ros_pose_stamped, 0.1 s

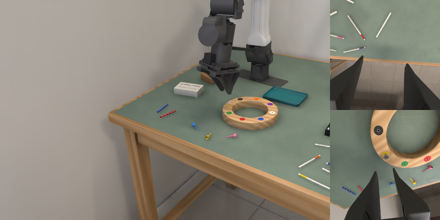R 332 -238 79, 21 -3 -98, 16 99 0, 28. L 398 297 127, 3 -2 -100, 3 100 -2, 75. Camera 1073 344 535, -57 -67 -48, -73 68 -9
right_pose: {position: {x: 0.3320, y: -0.2384, z: 0.0795}, orientation: {x: 0.079, y: 0.991, z: -0.008, w: 0.104}}
right_gripper: {position: 0.0284}
left_pose: {position: {x: 0.3979, y: 0.2969, z: 0.1270}, orientation: {x: 0.014, y: 1.000, z: -0.009, w: 0.017}}
left_gripper: {position: 0.0750}

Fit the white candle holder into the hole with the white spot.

right_pose: {position: {x: 0.3320, y: -0.2384, z: 0.0790}, orientation: {x: 0.078, y: 0.991, z: -0.008, w: 0.104}}
